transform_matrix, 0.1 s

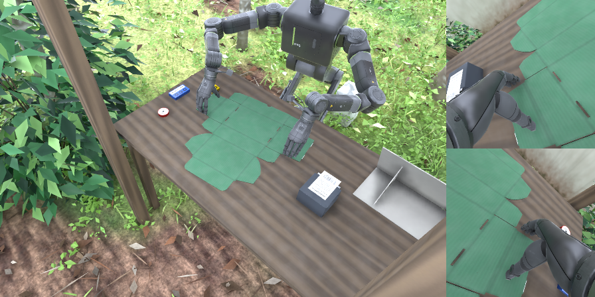R 617 -227 838, -18 9 -98, 98 0 -18, 96, tips 15 -12 123, 21 106 124, 4 106 125, -13 107 122, -28 103 103. L 618 219 839, -17 -10 -98, -98 0 17, 96, tips 15 12 123, 21 -106 124, 4 -106 125, -13 -107 122, -28 -104 102. Base. Camera 1525 497 1898, -51 -37 -77, -58 82 -1
right matrix: 0.017 0.984 -0.178 0.617 0.996 -0.001 0.089 -0.227 0.087 -0.178 -0.980 0.838; gripper: 0.096; thumb: 0.015 -0.012 0.123; index: 0.021 0.106 0.124; middle: 0.004 0.106 0.125; ring: -0.013 0.107 0.122; little: -0.028 0.103 0.103
left matrix: 0.014 -0.985 -0.173 0.618 -0.995 0.002 -0.095 0.219 0.094 0.174 -0.980 0.839; gripper: 0.096; thumb: 0.015 0.012 0.123; index: 0.021 -0.106 0.124; middle: 0.004 -0.106 0.125; ring: -0.013 -0.107 0.122; little: -0.028 -0.104 0.102
base: 0.000 0.000 0.000

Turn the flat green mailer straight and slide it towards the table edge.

right matrix: 0.016 0.985 -0.174 0.618 0.996 0.000 0.089 -0.227 0.088 -0.175 -0.981 0.828; index: 0.021 0.106 0.125; ring: -0.013 0.106 0.122; little: -0.028 0.104 0.103
left matrix: 0.014 -0.985 -0.171 0.618 -0.995 0.002 -0.095 0.219 0.094 0.171 -0.981 0.829; middle: 0.004 -0.106 0.126
